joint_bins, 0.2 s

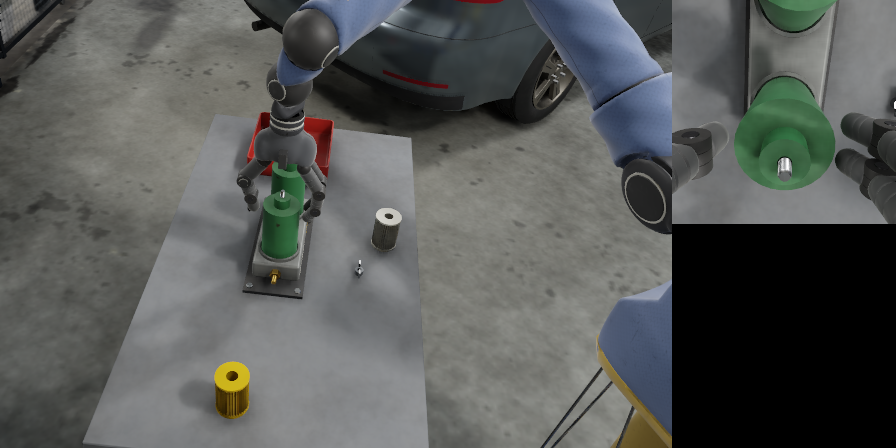R joints -15 123 1 114 -62 22 -30, 581 -627 163, 0 -1 -100, -90 44 0, 84, tips 0 -54 177, 15 52 178, -15 52 178. Torso joints 596. Base. Camera 926 240 928, -36 -67 -65, -91 39 10

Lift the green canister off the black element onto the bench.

126 127 128 129 129 125 129 140 128 128 128 128 128 128 128 128 128 128 128 128 128
